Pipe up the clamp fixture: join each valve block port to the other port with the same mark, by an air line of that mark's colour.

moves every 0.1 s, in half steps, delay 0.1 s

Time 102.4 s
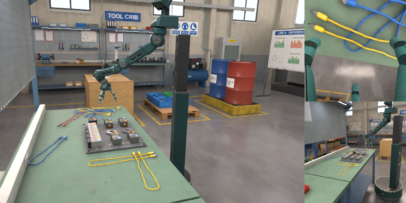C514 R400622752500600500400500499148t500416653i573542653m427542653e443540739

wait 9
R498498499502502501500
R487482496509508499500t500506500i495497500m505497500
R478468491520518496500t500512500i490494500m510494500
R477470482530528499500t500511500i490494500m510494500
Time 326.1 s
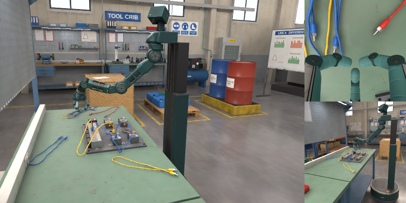C514 R362629677499600501585501448017t500483637i514508636m486508636e442578680

R474512477
hold
hold
hold
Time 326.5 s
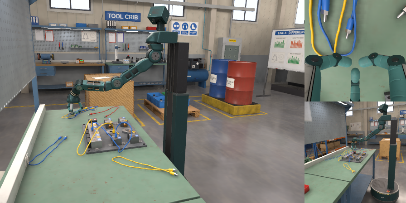C514 R355631670498600500587502451017t500483637i514508636m486508636e436570676

hold
hold
R500514506500494500500
R500528513501490498500
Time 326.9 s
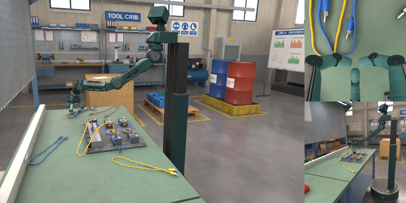C514 R355631670498600500587502451017t500483637i514508636m486508636e436570676

R499534515501488496500
R498530512499488497500
R499528508
R501522503500498500500
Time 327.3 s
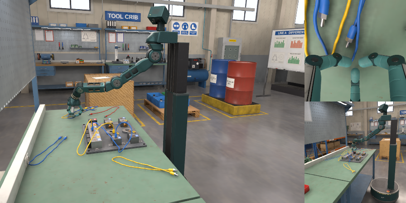C514 R355638673500600500591500459017t500483637i514508636m486508636e435570678

R500514500
R500510500
hold
hold
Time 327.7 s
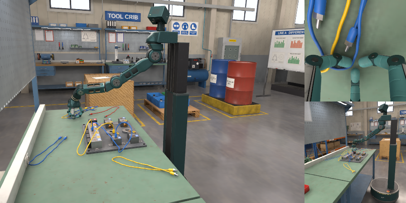C514 R355641673500600500591500459016t500484636i514508636m486508636e435569679

hold
Rt500502501i498499501m502499501
Rt500505500i496498500m504498500
hold
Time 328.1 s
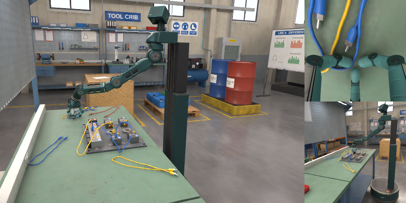C514 R355641673500600500591500459014t500485636i513508636m487508636e435569679

Rt500504500i496498500m504498500
Rt500504500i496498500m504498500
Ri496498501
Rt500505500i496498500m502499500
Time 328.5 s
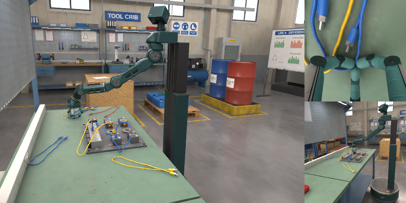C514 R355641673500600500591500459006t500490637i510506637m490506637e435569679

Ri495497499m500500499
Rt500503498i496498497m504498497
Rt500505496i493496495m507496495
Rt500506495i491495493m510494494
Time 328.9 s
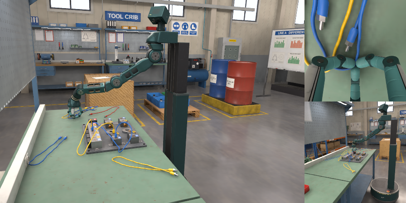C514 R355640674500600500591500459005t500490637i509505638m489506637e435569679

hold
hold
R500500500m509495494
R500492500
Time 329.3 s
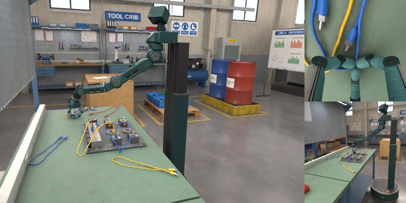C514 R355641673500600500591500459005t500491637i509505637m490506637e435569679

R500476500
R501464498
R503474499
hold
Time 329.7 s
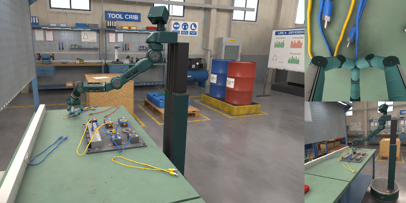C514 R355635673500600500591500459004t500491637i509505637m490506638e436570679

hold
hold
hold
R499476504
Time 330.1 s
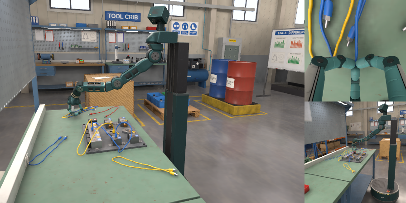C514 R355635673500600500591500459004t500491637i509505637m490506638e436571679

R501450509501498503500
R506426515503498503500
R512408521505496504500
R518400523503496505500
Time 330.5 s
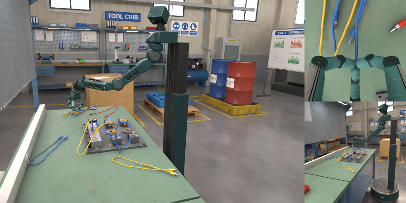C514 R356623676498600501592503460004t500491637i509505637m490506638e437573680

R522402524503496505500
R522402524503496503500
R522402522503498503500
R523400518503498505500
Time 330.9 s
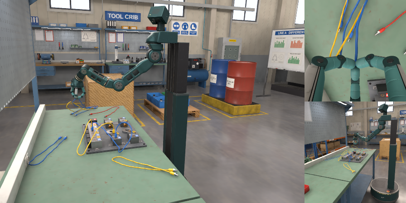C514 R360601681493600503593507463004t500491636i509505637m490506638e439575682

R523400512503496505500
R522398503503496505500
R520398496503496505500
R517400487502494507500
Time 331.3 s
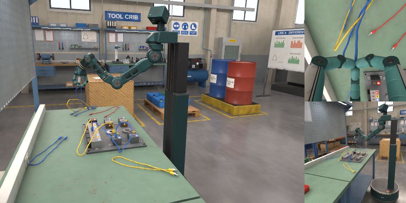C514 R365578683488599505593513466004t500491636i509505637m490506638e436571682

R514402477504494508500
R511404466502496507500
R512406456502496507500
R516416444502494507500
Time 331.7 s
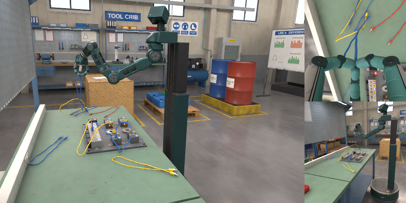C514 R368557677482598505593519469004t500491636i509505637m490506637e430561677

R521428431500492506500
R527452418500492506500
R536476411501492504500
R542504411501494503500
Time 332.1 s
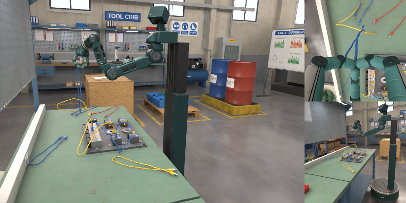C514 R374544662477597505594524475003t500491636i509505637m490505637e429552666

R543524421499494502500
R528522454
R509508486500498500500
hold
